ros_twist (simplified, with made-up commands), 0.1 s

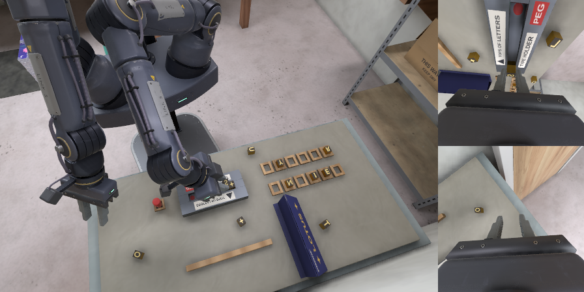R 464 -295 119, 36 -36 -86, -71 -71 0, 36. L 525 31 88, 11 50 -86, -98 21 0, 20. Base. Camera 726 -86 723, -43 23 -88, 47 88 0

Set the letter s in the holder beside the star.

right_twist: {linear: {x: 0.000, y: 0.000, z: 0.000}, angular: {x: 0.00, y: 0.00, z: 0.00}}
right_gripper: {position: 0.036}
left_twist: {linear: {x: -0.001, y: -0.007, z: -0.059}, angular: {x: 0.00, y: 0.01, z: 0.09}}
left_gripper: {position: 0.000}
cmd_vel: {linear: {x: 0.000, y: 0.000}, angular: {z: 0.00}}
